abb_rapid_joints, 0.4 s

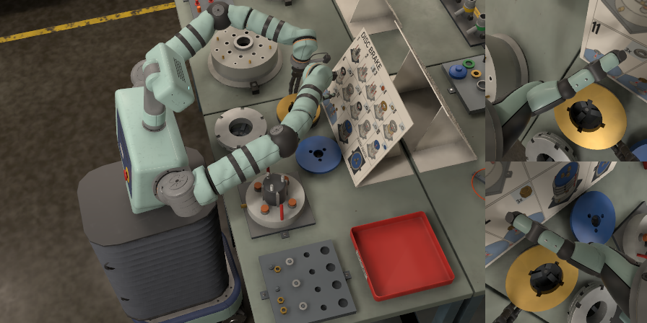R joints 114 23 -92 56 -88 103 -66, 555 71 954, -13 69 -71, -17 -72 -67, 81, tips 101 3 42, 18 100 99, 3 101 102. L joints 113 51 -100 74 -88 104 -93, 561 134 955, -28 -64 -71, 1 -74 67, 81, tips 101 -3 42, 19 -101 99, 3 -102 101. Torso joints 182. Base. Camera 66 -1219 2545, 12 58 -80, 95 -29 -7
T_ROB_R: MoveAbsJ [114.3,22.7,-91.5,55.7,-87.6,102.5,-66.4], vmax, fine, tool0;
T_ROB_R: g_MoveTo 80.6;
T_ROB_R: Set_thumb [100.9,3.3,42.3];
T_ROB_R: Set_index [17.7,100.4,98.9];
T_ROB_R: Set_middle [2.5,100.8,101.6];
T_ROB_L: MoveAbsJ [113.3,51.2,-100.5,73.8,-87.6,103.5,-92.9], vmax, fine, tool0;
T_ROB_L: g_MoveTo 80.6;
T_ROB_L: Set_thumb [100.9,-3.5,42.3];
T_ROB_L: Set_index [19.0,-100.8,98.7];
T_ROB_L: Set_middle [3.1,-101.6,101.4];
Set_torso [182.5];
Set_base [0.0,0.0,0.0];

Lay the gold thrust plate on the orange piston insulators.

T_ROB_R: MoveAbsJ [115.3,23.1,-90.3,56.1,-86.8,102.5,-65.9], vmax, fine, tool0;
T_ROB_R: g_MoveTo 69.9;
T_ROB_R: Set_thumb [100.4,3.1,43.0];
T_ROB_R: Set_index [17.5,86.5,105.0];
T_ROB_R: Set_middle [4.1,84.6,105.7];
T_ROB_L: MoveAbsJ [113.4,51.8,-97.8,74.5,-88.1,105.2,-92.6], vmax, fine, tool0;
T_ROB_L: g_MoveTo 71.4;
T_ROB_L: Set_thumb [101.0,-3.7,42.1];
T_ROB_L: Set_index [20.4,-89.8,103.9];
T_ROB_L: Set_middle [3.8,-85.2,105.9];
Set_base [0.0,0.1,0.0];
